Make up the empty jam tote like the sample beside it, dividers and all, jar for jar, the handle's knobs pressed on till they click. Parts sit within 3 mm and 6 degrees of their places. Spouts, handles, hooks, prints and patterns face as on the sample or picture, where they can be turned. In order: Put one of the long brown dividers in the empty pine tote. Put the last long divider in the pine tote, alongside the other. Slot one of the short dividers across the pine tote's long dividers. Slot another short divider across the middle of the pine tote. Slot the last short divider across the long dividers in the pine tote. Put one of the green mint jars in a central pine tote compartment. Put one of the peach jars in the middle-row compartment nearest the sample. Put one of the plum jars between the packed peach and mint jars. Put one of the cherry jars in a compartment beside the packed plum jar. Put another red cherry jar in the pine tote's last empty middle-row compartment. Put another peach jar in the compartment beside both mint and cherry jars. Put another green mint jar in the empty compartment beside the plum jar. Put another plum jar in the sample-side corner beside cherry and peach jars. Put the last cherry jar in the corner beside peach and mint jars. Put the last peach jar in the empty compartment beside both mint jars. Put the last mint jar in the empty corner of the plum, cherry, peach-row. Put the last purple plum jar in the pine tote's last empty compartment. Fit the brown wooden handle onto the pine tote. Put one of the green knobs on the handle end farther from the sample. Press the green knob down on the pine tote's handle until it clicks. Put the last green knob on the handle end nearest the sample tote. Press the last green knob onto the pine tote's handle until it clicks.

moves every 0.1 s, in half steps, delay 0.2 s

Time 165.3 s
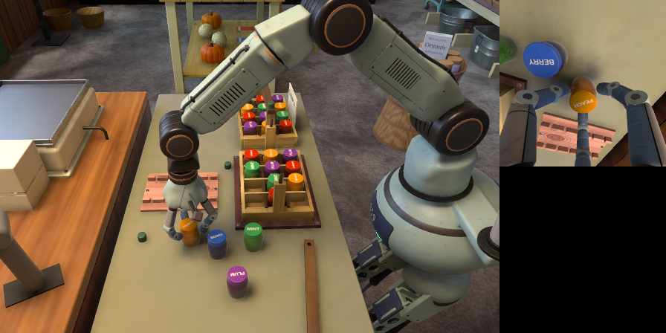C539 R464662403499600499401499513050t500468646i528516646m471517647e533548418

hold
Rt500505500i496498500m505497500
hold
Rt500505500i496498500
Rt500505500i496497500m505497500
Rt500505500i496497500m505497500
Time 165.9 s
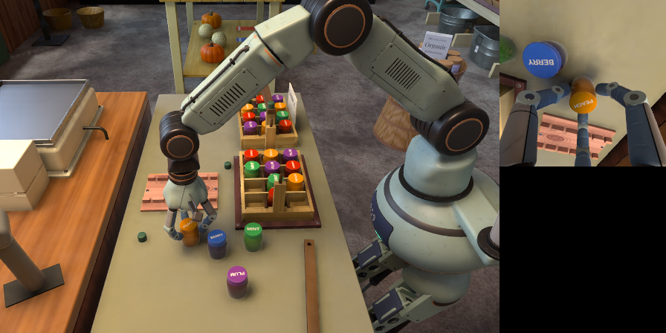C539 R464662403499600499401499513043t500471646i526515646m475515647e533548418

Rt500499500i499499500m501499500
Rt500507497i491495496m509494495
Rt500515494i482490491m518489490
R500498500500498500500t500521491i476486487m525486486
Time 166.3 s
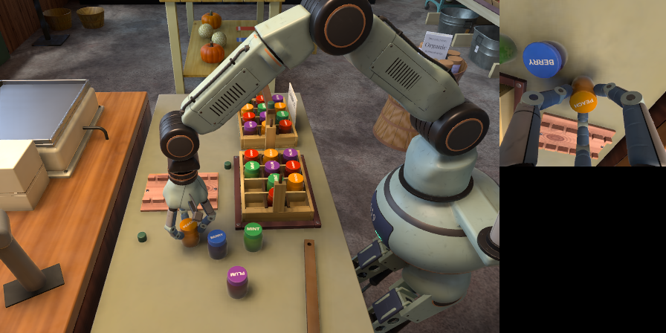C539 R464662403499600499401499513038t500473647i524514647m477514647e533548418

R500486500500494500500m524487487
R502472501500488500500t500519491
R507450507500478500500m523486487
R515434517500472500500
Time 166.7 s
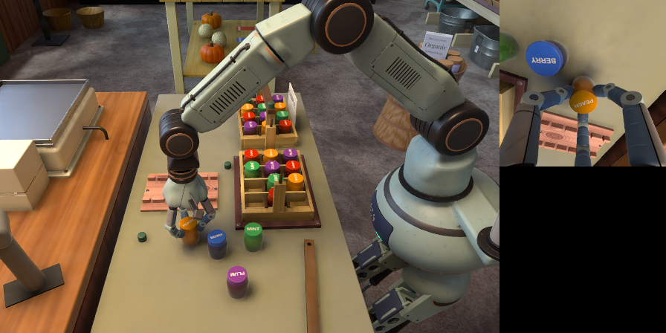C539 R464661403499600499400499510034t500476646i523513646m479513646e534548418

R533432534500470500500
R551442550501470498500
R560458561501470498500
R566474567500468500500
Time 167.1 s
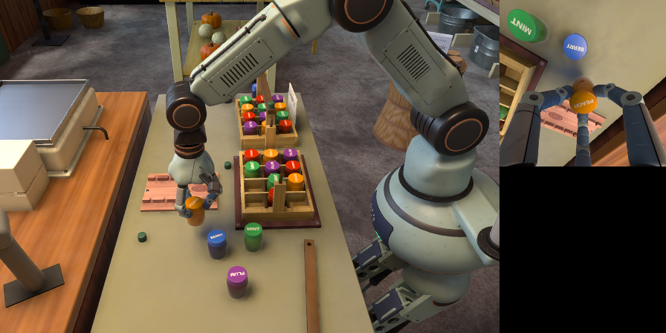C539 R469647409499600499401499489034t500476646i522513646m478513646e541539421

R569488570500470500500
R569496570501470498500
R569502570501470498500
R568506567501470498500
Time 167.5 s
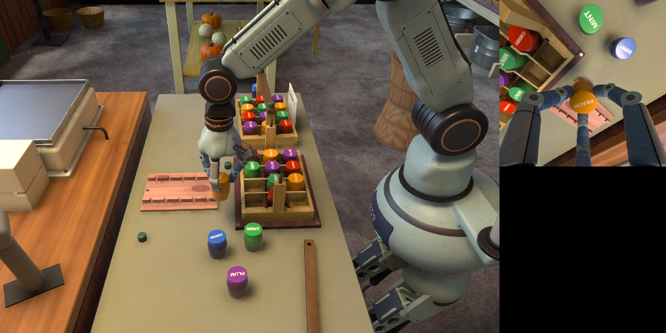C539 R484642424499600499406499466034t500476646i522513646m478513646e553529427

R563514564503470499500
R553520554503470499500
R533522534501476498500
R516522515501484498500
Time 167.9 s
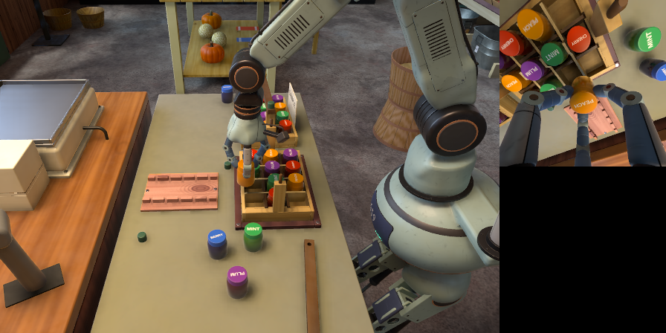C539 R498645438499600499417499445034t500476646i522513646m478513646e562523432

R506514506501492498500
hold
R500498500
hold
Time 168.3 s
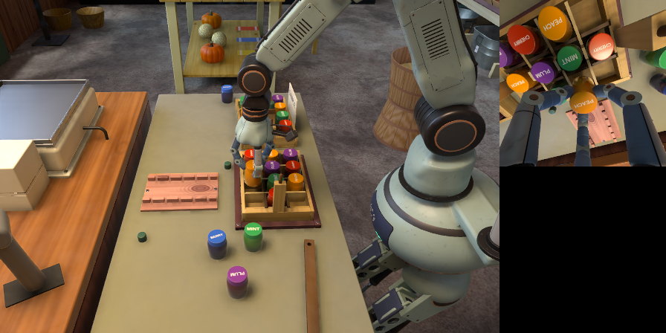C539 R502648441500600499423500437034t500476646i522513646m478513646e562523433

R500500500
R500504500500498500500
R502508501
R502512501
R500514500
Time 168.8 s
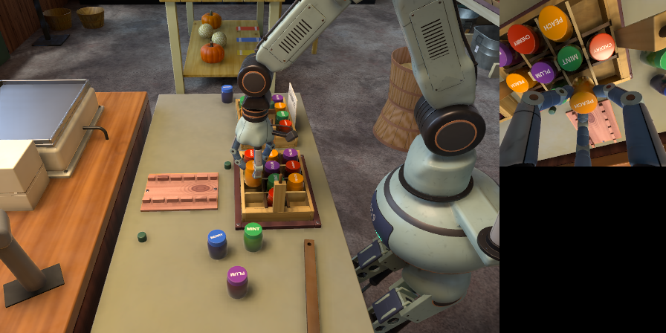C539 R502649441500600500423500436034t500476646i522513646m478513646e562524433

R500516500
R500518500
R500522500
R500526500
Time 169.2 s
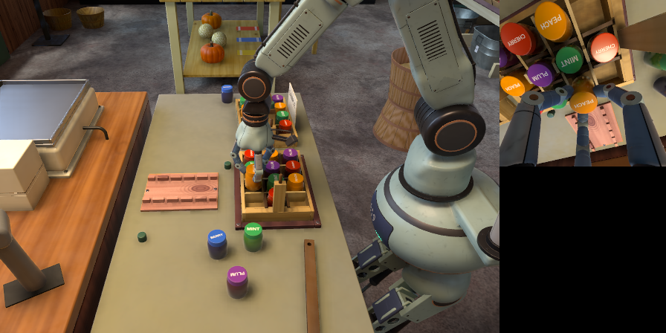C539 R502653442500600500423500436034t500476646i522513646m478513646e560525434

R500526500
R500524500
R500516500
R500510500
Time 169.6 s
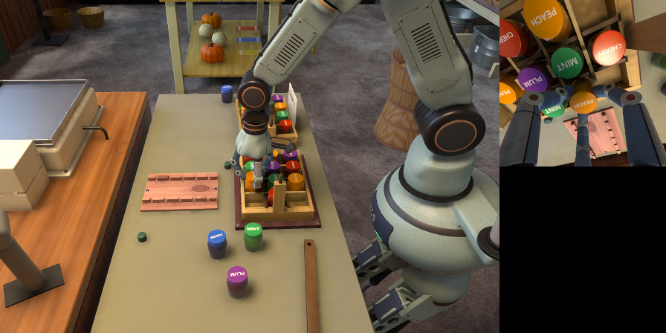C539 R502658442500600500423500436034t500476646i522513646m478513646e556527434

hold
hold
hold
Rt500509496i487493495m512493495
